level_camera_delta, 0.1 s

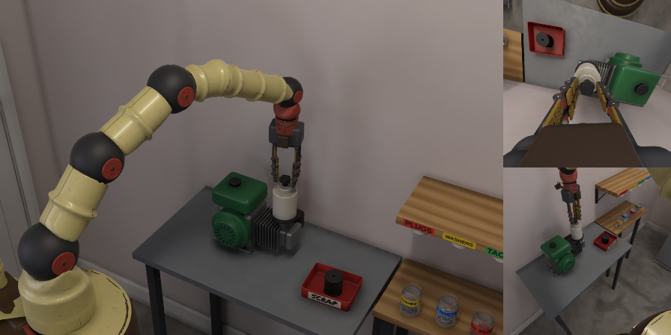R 87 1185 1656, 0 100 0, -96 0 27, 41. Camera 1483, -1 57 82, 100 1 0

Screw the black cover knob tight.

R500500500500443500500
